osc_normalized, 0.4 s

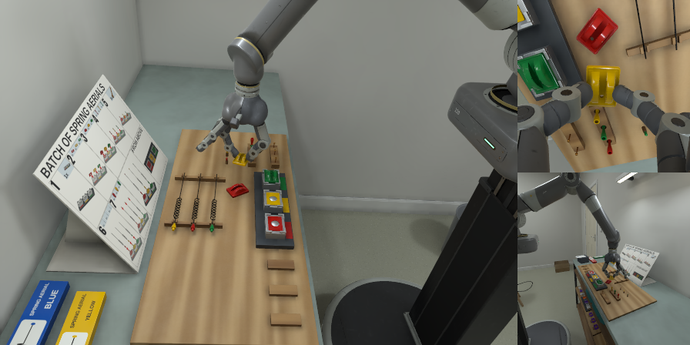R 606 -204 107, 1 0 -100, 92 -40 1, 20, tips 0 -24 176, 30 109 170, 0 20 178, -30 101 173. Base. Camera 686 673 708, -12 -79 -60, -99 9 8

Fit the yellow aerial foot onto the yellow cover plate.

[-0.281, 0.464, -0.029, -0.007, -0.010, 0.360, 0.93, 0.000, 0.000, 0.000, 0.000, 0.000, 0.000, 0.000, 0.000, 0.000, 0.000, 0.000, 0.000, 0.000, 0.000, 0.000]
